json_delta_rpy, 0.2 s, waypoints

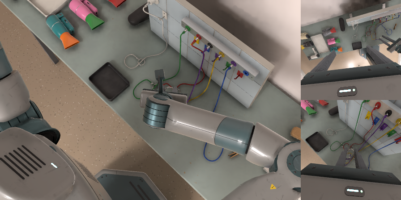R 478 130 203, 44 38 -81, 66 -75 0, 28. L 518 452 556, 0 0 -100, 0 -100 0, 128. Base. Camera 220 -206 1185, 18 33 -93, 77 -63 -7

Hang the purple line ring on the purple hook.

{"right": {"position": {"x": 50.0, "y": -18.5, "z": 47.3}, "rotation": {"roll": 12.1, "pitch": -13.5, "yaw": -28.1}, "grip": 0.01}, "left": {"position": {"x": 0.2, "y": 0.4, "z": -0.3}, "rotation": {"roll": 0.1, "pitch": -0.1, "yaw": 0.0}}, "base": {"forward": 0.1, "left": -0.2, "turn_left": 0.0}}
